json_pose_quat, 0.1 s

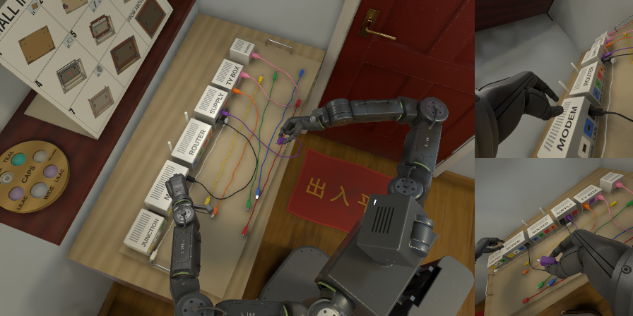R 466 -173 264, 5 88 -48, 86 -28 -42, 3, tips 12 28 104, 14 49 105, 6 38 52, -9 36 47, -18 35 43. L 647 136 171, 40 -25 -88, -75 46 -47, 3, tips 13 -28 105, 13 -51 106, 5 -36 62, -8 -34 56, -18 -33 50. Base. Camera 227 389 1397, 25 -33 -91, -76 -65 3
{"right": {"position": [0.466, -0.173, 0.264], "rotation": [0.432, -0.751, -0.419, -0.274], "gripper": 0.003, "thumb": [0.012, 0.028, 0.104], "index": [0.014, 0.049, 0.105], "middle": [0.006, 0.038, 0.052], "ring": [-0.009, 0.036, 0.047], "little": [-0.018, 0.035, 0.043]}, "left": {"position": [0.647, 0.136, 0.171], "rotation": [0.119, -0.473, 0.847, -0.212], "gripper": 0.003, "thumb": [0.013, -0.028, 0.105], "index": [0.013, -0.051, 0.106], "middle": [0.005, -0.036, 0.062], "ring": [-0.008, -0.034, 0.056], "little": [-0.018, -0.033, 0.050]}, "base": [0.000, 0.000, 0.000]}

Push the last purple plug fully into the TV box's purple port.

{"right": {"position": [0.467, -0.174, 0.264], "rotation": [0.432, -0.750, -0.418, -0.275], "gripper": 0.000, "thumb": [0.015, 0.042, 0.099], "index": [0.016, 0.035, 0.099], "ring": [-0.009, 0.037, 0.047], "little": [-0.018, 0.035, 0.042]}, "left": {"position": [0.647, 0.135, 0.171], "rotation": [0.119, -0.473, 0.847, -0.211], "gripper": 0.004, "index": [0.013, -0.052, 0.106], "little": [-0.017, -0.033, 0.050]}, "base": [0.021, -0.056, 0.001]}
